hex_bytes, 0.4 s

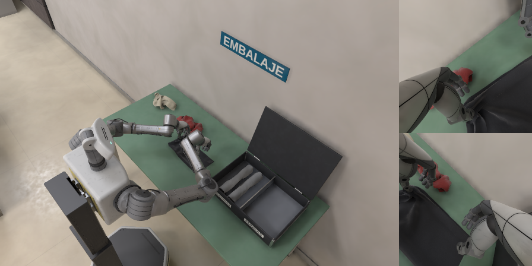R 45 1498 1186, -8 99 -11, 59 14 80, 41, tips 14 22 134, 25 80 135, 6 79 136, -11 80 131. L -76 1546 1356, -3 100 -2, -73 -3 -68, 39, tips 14 -23 134, 25 -78 135, 6 -79 136, -12 -79 132. Base. Camera 1603, 2 75 67, 100 -2 0

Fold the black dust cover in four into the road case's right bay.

8008008008008008009A08008008008008008008008008008008008008467E58F08557F38049FC800800800800800800800800800800800800800800800
